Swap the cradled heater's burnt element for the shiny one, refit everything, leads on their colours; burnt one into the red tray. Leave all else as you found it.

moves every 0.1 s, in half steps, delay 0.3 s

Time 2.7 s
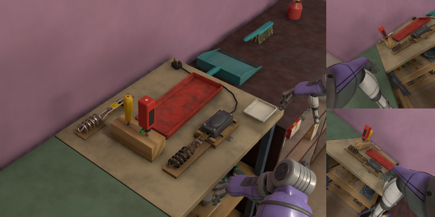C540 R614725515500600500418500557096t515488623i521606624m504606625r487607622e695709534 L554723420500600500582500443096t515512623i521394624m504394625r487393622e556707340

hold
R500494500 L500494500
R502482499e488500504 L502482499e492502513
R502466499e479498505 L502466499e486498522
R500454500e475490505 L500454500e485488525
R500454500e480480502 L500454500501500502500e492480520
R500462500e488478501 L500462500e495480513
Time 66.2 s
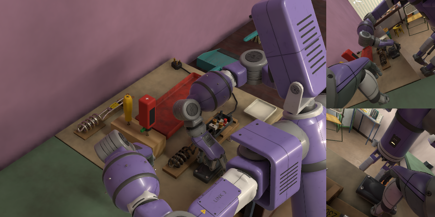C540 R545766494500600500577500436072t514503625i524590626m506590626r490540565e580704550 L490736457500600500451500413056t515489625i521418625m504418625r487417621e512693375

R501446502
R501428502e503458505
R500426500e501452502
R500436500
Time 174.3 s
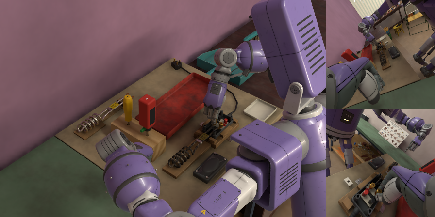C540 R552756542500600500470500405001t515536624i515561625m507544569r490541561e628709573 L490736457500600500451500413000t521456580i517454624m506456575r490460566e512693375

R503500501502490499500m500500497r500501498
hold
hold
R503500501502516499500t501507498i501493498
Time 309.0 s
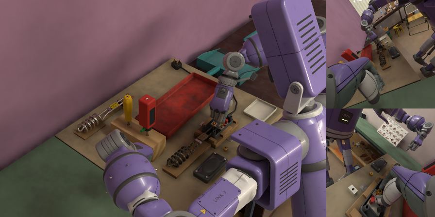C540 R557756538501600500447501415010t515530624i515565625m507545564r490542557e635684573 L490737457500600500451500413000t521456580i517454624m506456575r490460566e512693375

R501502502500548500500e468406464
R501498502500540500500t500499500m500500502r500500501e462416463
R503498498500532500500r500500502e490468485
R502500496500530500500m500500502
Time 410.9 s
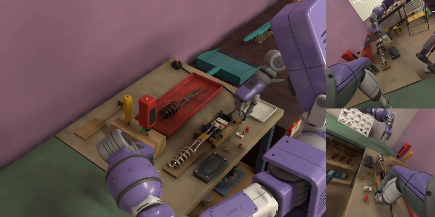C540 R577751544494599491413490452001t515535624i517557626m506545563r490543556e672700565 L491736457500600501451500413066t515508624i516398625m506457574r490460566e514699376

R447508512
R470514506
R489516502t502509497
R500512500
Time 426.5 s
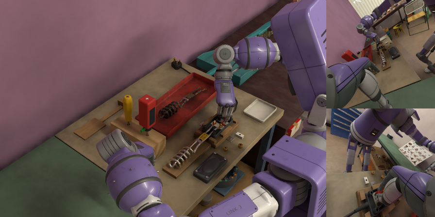C540 R562754544500600498504498400001t515535624i516557625m507545562r490543556e629703569 L491736457500600501451500413066t515508624i516398625m506457574r490460566e514698376

R500506500
R500504500
R500504500
R500504500
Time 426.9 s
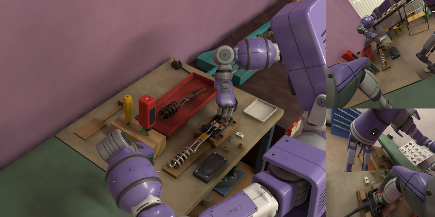C540 R562755544500600498504498400001t515535624i516557625m507545562r490543556e629704569 L491736457500600501451500413066t515508624i516398625m506457574r490460566e514698376

hold
hold
hold
R500502500
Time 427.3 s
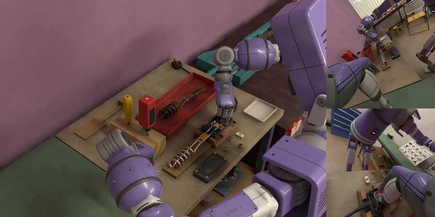C540 R562756544500600498504498400001t515535624i516557625m507545562r490543556e629704569 L491736457500600501451500413066t515508624i516398625m506457574r490460566e514698376

hold
R500504500
hold
R500502500
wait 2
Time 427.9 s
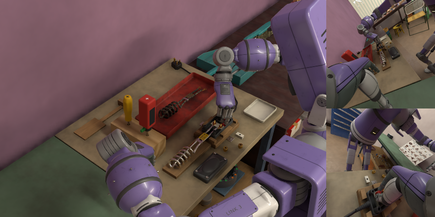C540 R562756544500600498504498400001t515535624i516557625m507545562r490543556e629704569 L491736457500600501451500413066t515508624i516398625m506457574r490460566e514698376

Rt501505499i500496499
Rt500499500i500499500
Ri500501500
Rt500498500i500501500
Rt500498500i500502500
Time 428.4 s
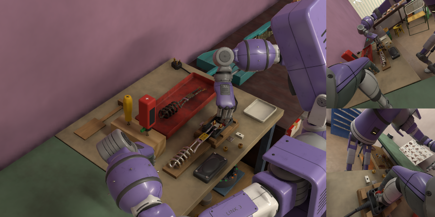C540 R562757544500600498504498400001t515535624i516558625m507545562r490543556e629704569 L491736457500600501451500413066t515508624i516398625m506457574r490460566e514698376

Rt500497500i500503500
Rt500497500i500503500
Rt500498500i499504500m500500502r500499502
Ri499504500
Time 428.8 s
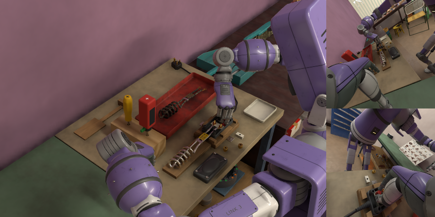C540 R562757544500600498504498400005t515532624i516559625m507545562r490543556e629704569 L491736457500600501451500413066t515508624i516398625m506457574r490460566e514698376

Ri499504500r500499502
Rm500499501
Ri500503500m500499501
R502490499
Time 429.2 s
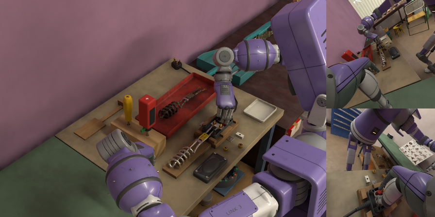C540 R562757544500600498504498400008t515530624i516563625m507545564r490542558e629704569 L491736457500600501451500413066t515508624i516398625m506457574r490460566e514698376

R502472499
R505466489500488500500m500500501r500500501
R513474469500470500500i500499500m500500505r500499504
R520486452503454501500t500499500m500500506r500499505e476486497
R525494444503444501500m500500503r500499505
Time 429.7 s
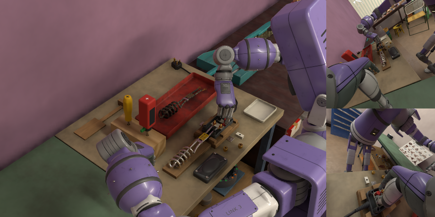C540 R562754543500600498504498400009t515530624i516565625m507544565r490542558e629703569 L491736457500600501451500413066t515508624i516398625m506457574r490460566e514698376

R526498443500440500500m499500502r500499504
R527500440500440500500m499500502
R526502443503444501500r500500502
R524504447502446499500m500500502e466496489
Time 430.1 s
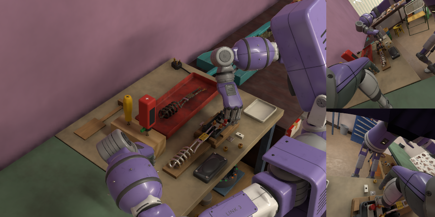C540 R566750535500600500534500406010t515529624i516565625m507544570r490541563e625701568 L491736457500600500451500413066t515508624i516398625m506457574r490460566e514699376

R518512459500458500500m500500502
R510528479500480500500m500500502
R504530492499494498500m500500502
hold
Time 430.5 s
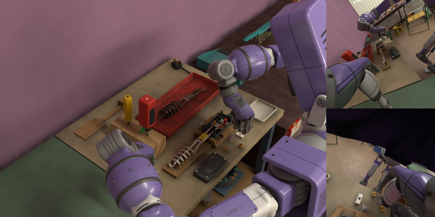C540 R572751522500600501571501429010t515529624i516565625m506543572r490540566e618701566 L491736457500600501451500413066t515508624i516398625m506457574r490460566e514699376

R498504501500500500500
hold
R500500500
R500510500
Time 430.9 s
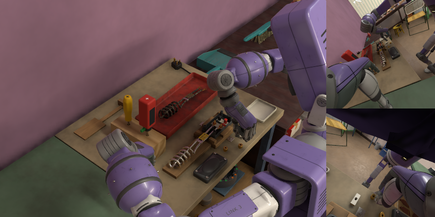C540 R573755520500600500577500437010t515529624i516565625m506543574r490540566e616704565 L491736457500600500451500413066t515508624i516398625m506457574r490460566e514698376

R500528500
R500542500
R498546501
R498536501
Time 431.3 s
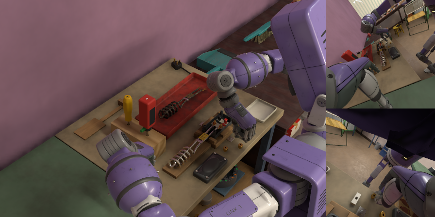C540 R573757520500600500577500437010t515529624i516565625m506543574r490540566e616704565 L491736457500600501451500413066t515508624i516398625m506457574r490460566e514698376

R500516500
hold
hold
R500500500
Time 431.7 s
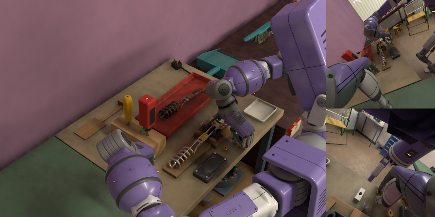C540 R573765520500600500577500437010t515529624i516565625m506543574r490540566e615709564 L491736457500600501451500413066t515508624i516398625m506457574r490460566e514698376

Rt500504500i500497500
hold
hold
Rt500503500i500497500
Rt500503500i500497500
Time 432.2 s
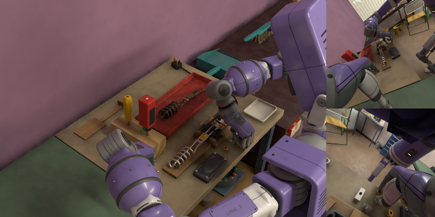C540 R573765520500600500577500437007t515531624i516563625m506543574r490540566e616709564 L491736457500600501451500413066t515508624i516398625m506457574r490460566e514698376

Ri500496500
Rt500502499i500498499
Rt501506498i501494498m500500497r500500497
Rt501507498i501493498
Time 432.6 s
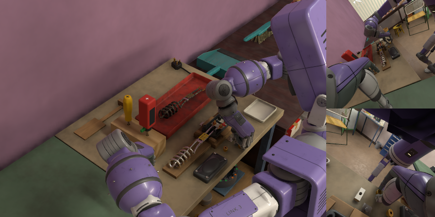C540 R573765520500600500577500437004t515533624i516561625m506543574r490540566e616709564 L491736457500600501451500413066t515508624i516398625m506457574r490460566e514698376

Rt501508498i501493498m500500497r500500497
Rm500500497r500500497
Rt500508498i501493498m500500497
Rm500500497r500500497
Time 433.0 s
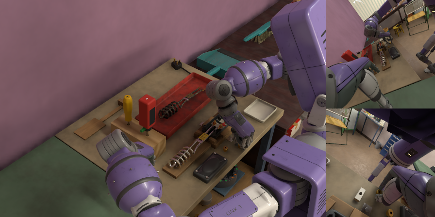C540 R573765520500600500577500437003t516534624i516560625m506543572r490540563e616709564 L491736457500600501451500413066t515508624i516398625m506457574r490460566e514698376

Rm500500497r500501497
hold
Rt500507498m500500497r500501497
hold
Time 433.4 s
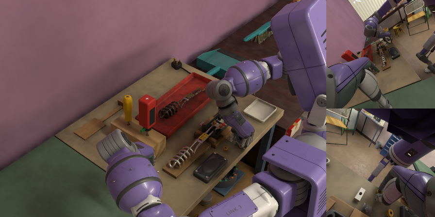C540 R573765520500600500577500437002t515534624i516560625m506544569r490540560e616709564 L491736457500600501451500413066t515508624i516398625m506457574r490460566e514698376

Rm500500497r500501498
R500498500
R500496500e498490501
R500492500m500501498r500501499
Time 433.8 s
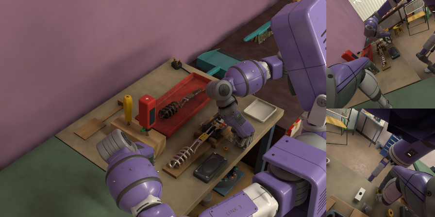C540 R573765520500600500577500437002t515535624i516560625m506544565r490542557e616709564 L491736457500600501451500413066t515508624i516398625m506457574r490460566e514698376

R500488500
R500480500
R500472500
R500466500
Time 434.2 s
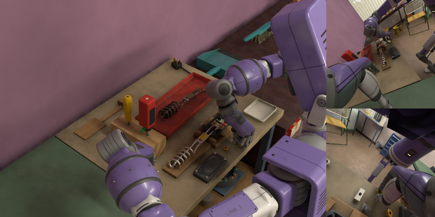C540 R573764520500600500577500437003t515535624i516560625m506544563r490543556e615708564 L491736457500600501451500413066t515508624i516398625m506457574r490460566e514699376

R500460500
R491454511
R476456529
R460468547e481474494
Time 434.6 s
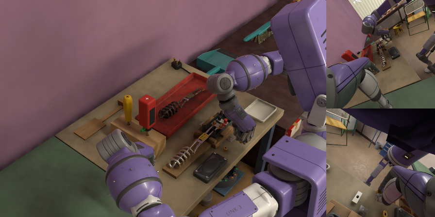C540 R573758520500600500577500437003t515535624i516560625m506545562r490543555e616706565 L491736457500600501451500413066t515508624i516398625m506457574r490460566e514698376

R445486565e470464489
R443498566e465466485
R452502557500500500500e464470483
R468508539e474482487
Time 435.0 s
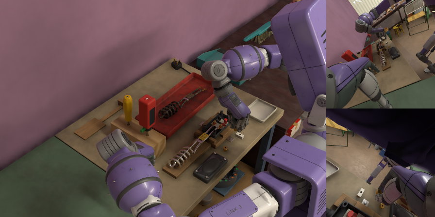C540 R567750527500600500577500436003t515535624i516560625m506545562r490543555e613701564 L491736457500600501451500413066t515508624i516398625m506457574r490460566e514698376

R485514517e488500494
R496514505
R500508500
hold
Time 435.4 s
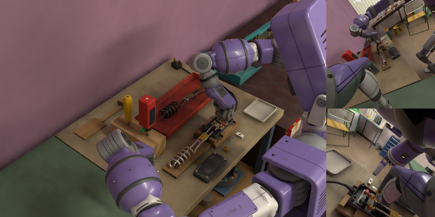C540 R557751537501600499577499436003t515535624i516560625m506545562r490543555e606695561 L491736457500600501451500413066t515508624i516398625m506457574r490460566e514698376

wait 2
R497502499
hold
R499502498
R499504498
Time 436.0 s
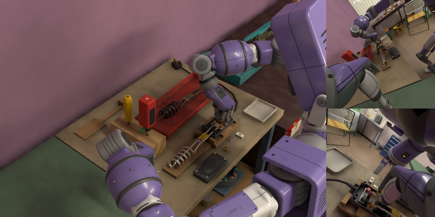C540 R557752538500600500577500436003t515535624i516560625m506545562r490543555e606696560 L491736457500600501451500413066t515508624i516398625m506457574r490460566e514698376

R500506500
R500508500
R500508500
R500508500
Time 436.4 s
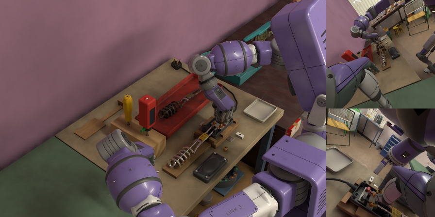C540 R557753537500600500577500436003t515535624i516560625m506545562r490543555e606696560 L491736457500600501451500413066t515508624i516398625m506457574r490460566e514698376

R500508500
R500508500
R500506500
R500504500
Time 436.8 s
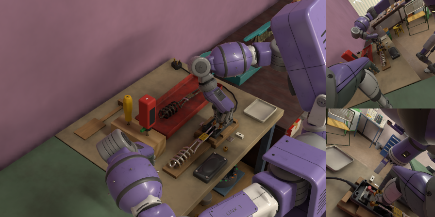C540 R557754537500600500577500436003t515535624i516560625m506545562r490543555e606697560 L491736457500600501451500413066t515508624i516398625m506457574r490460566e514698376

R500502500
R500500500
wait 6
R500500500500508500500
R500500500500546500500
R498500501500586500500e560506527
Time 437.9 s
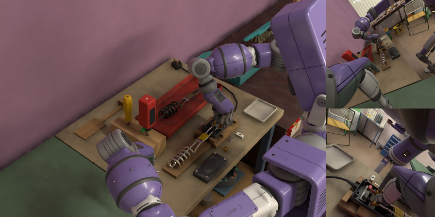C540 R557756537500600500577500436003t515534624i516560625m506545562r490543555e606698560 L491736457500600501451500413066t515508624i516398625m506457574r490460566e514698376

R499500503500606500500
R499500503500608500500e592500531
R500500500500610500500
R501500502498610501500e604490521
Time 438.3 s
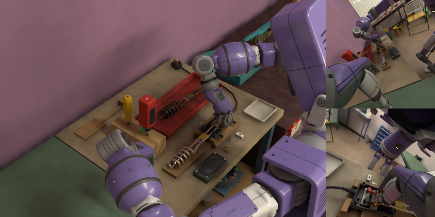C540 R557756537500600500553500415003t515534624i516560625m506545562r490543555e612699563 L491736457500600501451500413066t515508624i516398625m506457574r490460566e514698376

R499500503498610501500
R499500503498608501500
R500500500500596500500e569468501
R500500500500584500500e545454498
